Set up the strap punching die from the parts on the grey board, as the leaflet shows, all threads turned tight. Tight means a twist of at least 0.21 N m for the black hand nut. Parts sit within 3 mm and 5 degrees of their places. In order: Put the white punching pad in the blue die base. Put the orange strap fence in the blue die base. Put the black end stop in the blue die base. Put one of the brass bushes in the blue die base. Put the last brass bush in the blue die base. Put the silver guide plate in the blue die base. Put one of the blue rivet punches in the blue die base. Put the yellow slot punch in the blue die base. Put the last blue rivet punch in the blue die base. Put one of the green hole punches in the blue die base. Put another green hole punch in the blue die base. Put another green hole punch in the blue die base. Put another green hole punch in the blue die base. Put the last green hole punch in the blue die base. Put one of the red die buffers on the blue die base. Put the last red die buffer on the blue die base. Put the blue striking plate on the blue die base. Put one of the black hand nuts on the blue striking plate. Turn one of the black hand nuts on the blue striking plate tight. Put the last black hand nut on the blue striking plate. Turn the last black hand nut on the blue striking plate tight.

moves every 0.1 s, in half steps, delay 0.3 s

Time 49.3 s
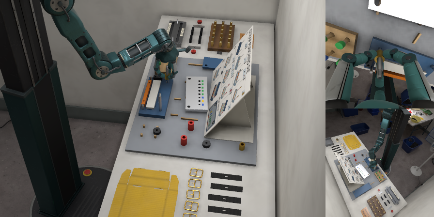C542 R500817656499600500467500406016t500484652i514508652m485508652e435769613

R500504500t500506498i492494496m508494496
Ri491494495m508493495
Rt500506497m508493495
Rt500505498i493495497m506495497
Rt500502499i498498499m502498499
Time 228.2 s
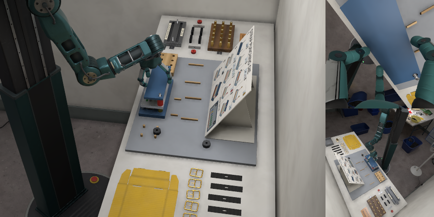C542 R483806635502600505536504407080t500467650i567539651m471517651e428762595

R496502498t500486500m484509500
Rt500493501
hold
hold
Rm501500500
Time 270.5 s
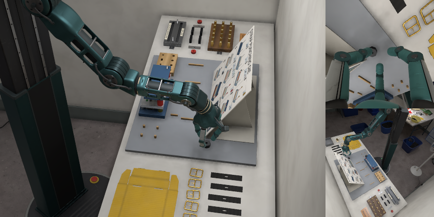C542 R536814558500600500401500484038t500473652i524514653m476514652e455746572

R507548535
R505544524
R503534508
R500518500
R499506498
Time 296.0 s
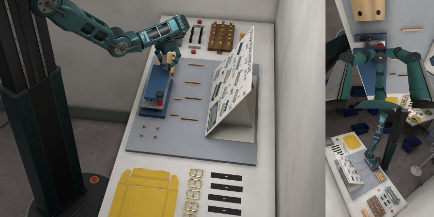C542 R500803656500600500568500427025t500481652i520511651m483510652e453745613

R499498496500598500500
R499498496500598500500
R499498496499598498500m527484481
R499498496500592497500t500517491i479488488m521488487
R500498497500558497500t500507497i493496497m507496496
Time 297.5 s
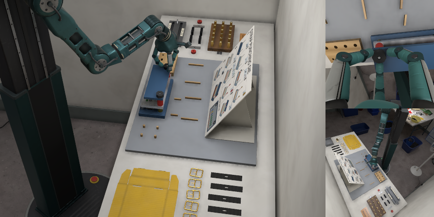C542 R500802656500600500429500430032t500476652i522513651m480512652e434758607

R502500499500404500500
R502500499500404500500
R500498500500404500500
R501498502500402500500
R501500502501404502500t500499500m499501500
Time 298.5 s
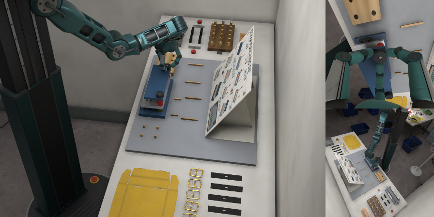C542 R500803655500600500571500430032t500475652i521512651m479512651e454744613

Rt500501500i498499500m502499500
R500500497t500504501i496498500m504498500
Ri499500500
Rt500504500m504498500
Rt500503500i498499500m501500500
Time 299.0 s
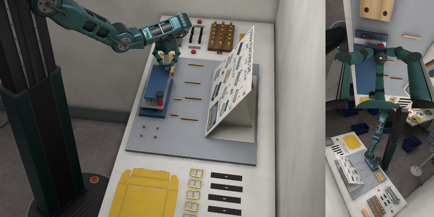C542 R500802656500600500586500449034t500475652i522513653m478513652e457740616

Rt500507497i489494496m509495496
Rt500513494i481489491m517490491
Rt500517491i476486486m522488487
R500498500500506500500
R500498500499540498500i478487487
R500498497499576498500t500516492i477487486m522488487
R499498498502594499500t500519490i475485485m524486485
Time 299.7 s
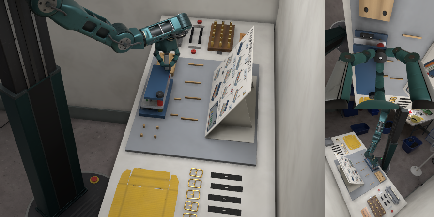C542 R500803656500600500586500449025t500481652i520511653m482510652e457740615

R501498502502598499500t500523488i472484482m525485483
R503498500500598500500t500523487i470482480m525486483
R503498500500600500500
R503498498502600499500t500522488
R502498496502600499500
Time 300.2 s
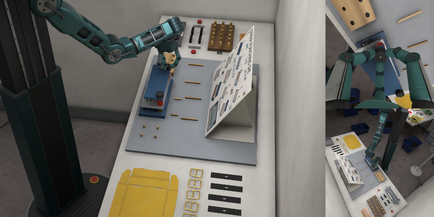C542 R500803656500600500538500407023t500481652i520511652m485509651e448750610

R501498494499602498500
R498500497500594500500i471483480m528484481
R498500501500560497500t500525487i475485483m527485482
R500500500
Ri472483481m525485483
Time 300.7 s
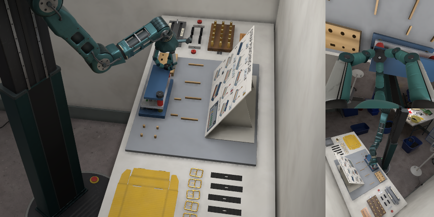C542 R500802655499600500450499414024t500479652i517510651m483510651e436757607

hold
Rt500518491i477486487m519489488
Rt500506498i492495497m507496497
Rt500499500i501500500m499500500
Rt500499500
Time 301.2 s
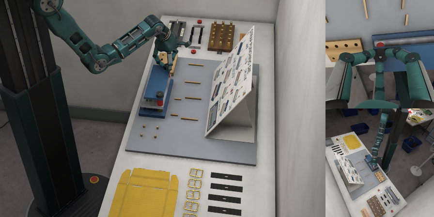C542 R500802656500600500430500429023t500480652i519511652m484509651e433758607

Rt500499500i501501500m499501500
Rt500499499i502501500m499501500
Rt500498499i502501500m498501500
hold
Ri500500499
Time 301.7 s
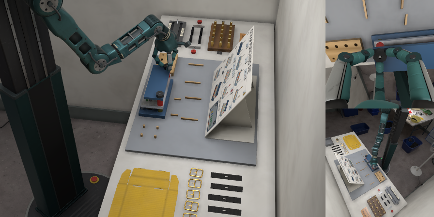C542 R500802656501600500429501429028t500477653i521512652m482510652e433758607

Ri499500500
R500500500500496500500
R500500500500466500500
R500500500498436501500t500501500
R502500499500422500500
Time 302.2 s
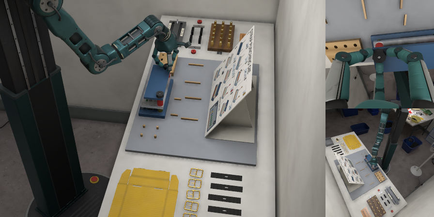C542 R500802656500600500429500429032t500475652i522513652m480511652e433758607

R502498499501426502500t500502500i498499500m501500501
R502500499501454502500t500504500i496498500m503499501
R503500498t500499500
R500500497500498500500i496498500m504498500
R500500497500506500500t500505498i495497498m506497497
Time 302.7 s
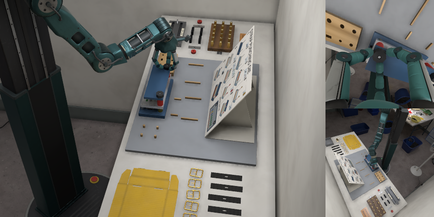C542 R500802655500600500479500402031t500476652i521512652m480511652e439756607

R502500499500534500500t500515494i484491491m517490490
R500500500498566501500t500524489i474485483m526485482
R500498500500580500500t500525488i472484481m529483480
R503498500500578497500t500525487i475485483m527484481
R504498502500550497500i476486484
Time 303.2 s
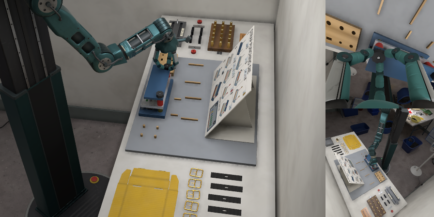C542 R500803655499600500465499406024t500477652i516510651m483510652e439756606

hold
Ri473484482
hold
R500500497500500500500
hold
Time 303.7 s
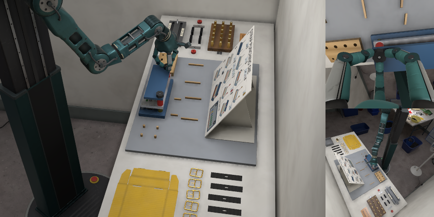C542 R500803656499600500429500430024t500478652i518510651m484509651e434758607

hold
hold
R500500500500500500500 B500500500
hold
hold
Rm526485482
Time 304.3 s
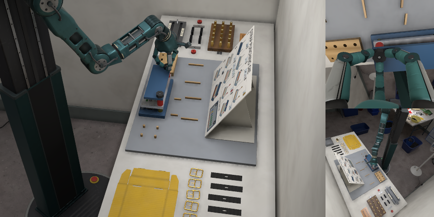C542 R500803656499600500429499429024t500478652i518510651m484509651e434758607

Rt500523488i474485484m525486484
Rt500512495i487492493m513493493
Rt500499500i499500500m501500500
Ri501500500m499500500
Rt500498500i501500500m499501500
Rt500498500i501501500m499501500
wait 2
Rt500501500
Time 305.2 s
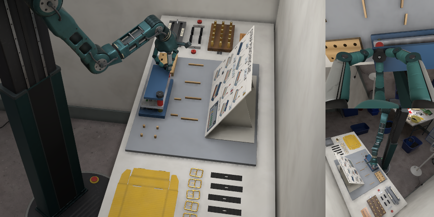C542 R500803656499600500430499429030t500475652i520512652m482510652e434757607

R500500497500484500500
R502498496500450500500
R505498496500426500500
R504498499500418500500i501500501m499501501
R503498500502438499500t500505500i497498501
R506498501502472499500
Rt500499500i495497500
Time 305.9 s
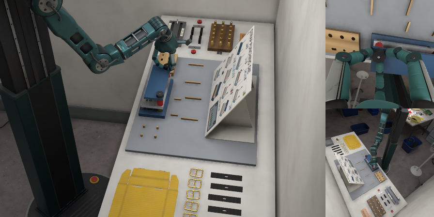C542 R500803655499600499456499410030t500475652i521512652m481511652e437756607

Rt500498500i495497500
R500500497500516500500i497498499
R502500499500538500500t500511496i488493494m513493494
R500500500500550500500t500520491i479488486m523487487
R498500501500554500500t500523489i475486482m528484482
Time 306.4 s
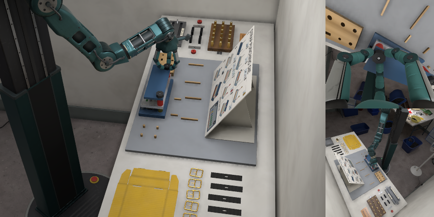C542 R501802655500600500482500402029t500475653i517510653m479512653e440755607

R500498503500556497500t500523488i475486482m528484482
R502498503500556497500t500526486i474485481m529483480
R505498504500544500500m528484481
R504498505500522500500t500527486i475485482
Rt500527486i479487485m530482480
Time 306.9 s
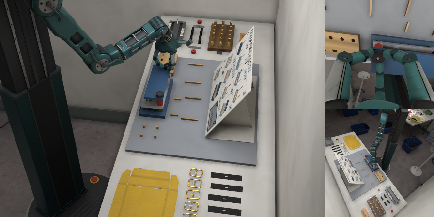C542 R500803655500600500443500418024t500477652i514508651m482510652e435757607

R503496510
R498500504500500500500
hold
Ri480488486m530481480
Rm530481480
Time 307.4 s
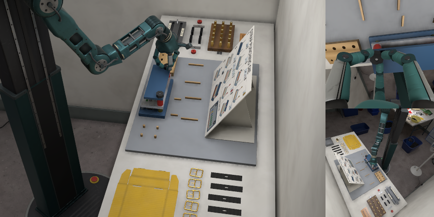C542 R501803654499600499429499430022t500477652i511506650m480511652e434757607

Rm530481480
R498500501500500500500m529481480
Rm529480479
Rm529480479
Ri481489487m529480480
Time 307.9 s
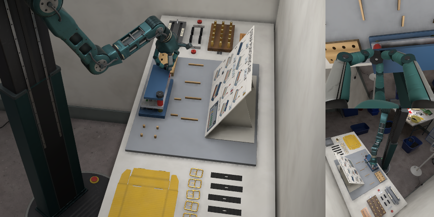C542 R501803654499600500429499430022t500477652i511506650m481511652e434758607

Rt500518492i487492492m520486488
Rt500504498i497498498m505496498
Rt500499500i501500500m499500500
Rt500499500i501501500
Rt500499500i501501500m499501500
Rt500499500i502501500m498501500
Rt500498499i501501499
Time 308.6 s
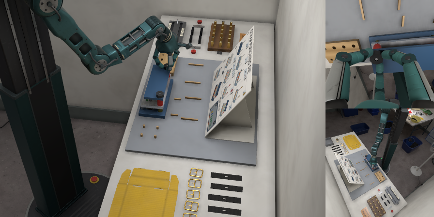C542 R501803654499600500429499429026t500474653i512507651m479512652e434758607

hold
hold
Rt500502500
R501500502500492500500
R502498506499462498500
R502498506500432500500
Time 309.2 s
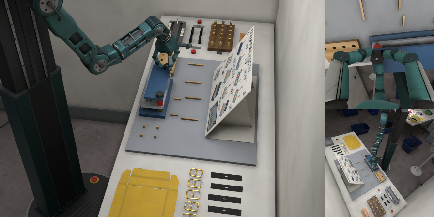C542 R500803654499600500429499429030t500472652i514508650m477513653e434758607

R502498506500418500500t500502500
R502498506502424499500t500503500i504502502m503498500
R500498510503456500500t500504501m504497500
R498498514503488500500t500504500
R497498510t500504501m501500500
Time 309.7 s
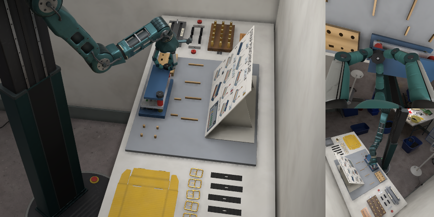C542 R501803655500600499465499406030t500474652i516509651m477513652e438756607

R498498504500508500500t500505500
R500500503500528500500t500505500
R501500502500546500500t500506499
R500500500500554500500t500505500
R497500500500556500500t500505500
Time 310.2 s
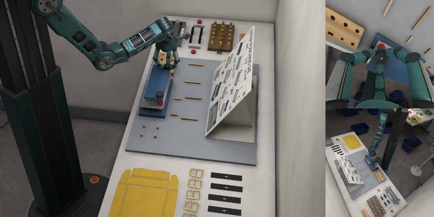C542 R500802657500600500482500402029t500481653i521512653m479512653e440755608

R496500498500556500500t500505497i489494495m511494495
R496502498500548500500t500513492i477487488m521488489
R496502498500528500500t500522486i466481478m529483481
Rt500522486i466481477
Rm526485483
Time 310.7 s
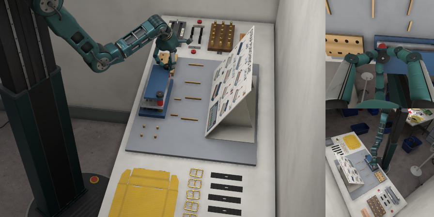C542 R501802658500600500438501422026t500486653i523513653m480511652e435757608

Ri468481479
Rt500514492i478487488m518490490
Rt500503498i494497498m505497498
Rt500499500i501500500m499500500
Rt500499500m499501500
Rt500499500i501501500m498501500
Rt500499500i501501500m498501500
